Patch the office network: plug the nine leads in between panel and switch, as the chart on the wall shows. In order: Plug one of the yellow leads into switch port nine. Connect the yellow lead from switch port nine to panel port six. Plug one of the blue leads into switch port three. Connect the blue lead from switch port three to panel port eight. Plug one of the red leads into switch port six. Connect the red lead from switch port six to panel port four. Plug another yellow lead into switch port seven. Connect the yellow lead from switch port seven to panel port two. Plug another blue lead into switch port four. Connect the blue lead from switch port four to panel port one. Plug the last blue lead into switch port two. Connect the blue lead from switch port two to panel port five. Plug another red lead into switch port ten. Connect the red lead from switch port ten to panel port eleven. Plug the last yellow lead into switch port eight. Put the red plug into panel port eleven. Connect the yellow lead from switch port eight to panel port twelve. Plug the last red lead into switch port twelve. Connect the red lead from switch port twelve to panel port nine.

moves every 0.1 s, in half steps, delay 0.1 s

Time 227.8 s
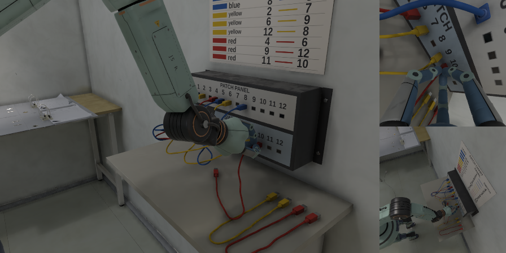C520 R539574417566546560575456451005t500489646i506504645m489507647e461467366

Rt500498501
R497498497t500497500i504502500m497502500
R481488487
R461482473500498500500t500506500i497498501m503498501
R444500463495484505500t500505500i497498500m503498500
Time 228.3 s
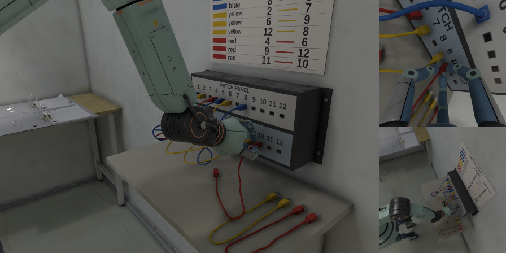C520 R537574416566546560575456451019t500482646i515509646m485509646e461466366

R438530459487470511500t500505500i496498500m504498500
R444552463481460516500t500505500i495497500m505497500
R452564471479456515500t500505500
R455568474478456513500t500505500i496498500m504497500
R461562475479458511500t500505500i495497500m505497500
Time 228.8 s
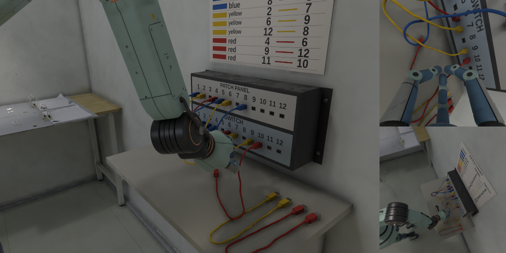C520 R521582406543558569589460478006t500490647i510506647m490506647e462464358

R470548480481466509500t500504500i495497500m505497500
R481534487486476507500t500502499i497498499m503498499
R489516493493488502500t500506497i494496496m506496496
Ri493496496m507496496
R500500500
